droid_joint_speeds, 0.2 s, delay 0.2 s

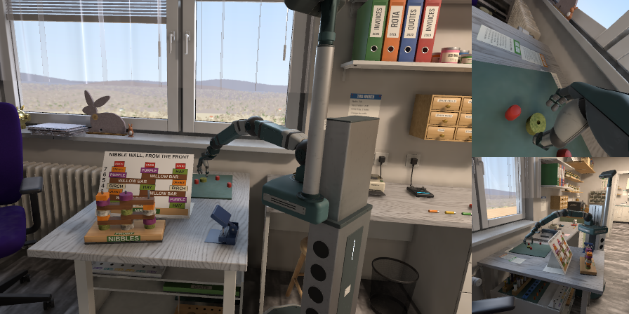R joints 8 73 46 24 0, 832 -92 814, 0 0 -100, 99 -14 0, 58, tips 15 10 125, 24 83 125, 6 83 126. Torso joints 613. Base. Camera -547 1021 1341, 69 -69 -23, -70 -71 4

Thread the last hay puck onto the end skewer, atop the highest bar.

[-0.01, 0.12, -0.05, -0.07, 0.01, 0.51, 0.000, 0.012, 0.000, 0.000, -0.013, 0.000, 0.000, -0.012, 0.000, 0.000, 0.000, 0.000, 0.00]
